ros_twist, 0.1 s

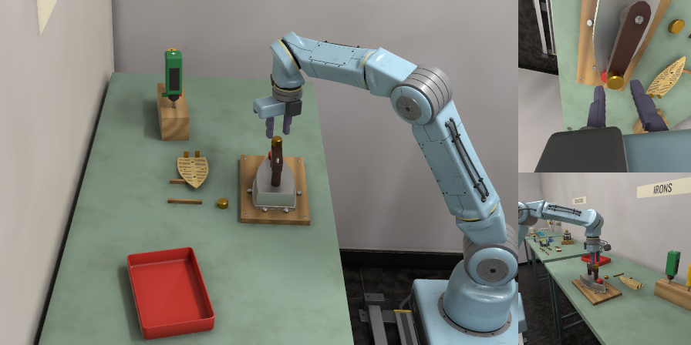R 509 -271 163, 0 0 -100, 90 44 -1, 33. Base. Camera 666 1386 1165, -5 -83 -56, -100 2 6

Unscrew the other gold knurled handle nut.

twist: {linear: {x: 0.016, y: 0.003, z: -0.068}, angular: {x: 0.00, y: 0.00, z: 0.00}}
gripper: {position: 0.033}
cmd_vel: {linear: {x: 0.000, y: 0.000}, angular: {z: 0.00}}
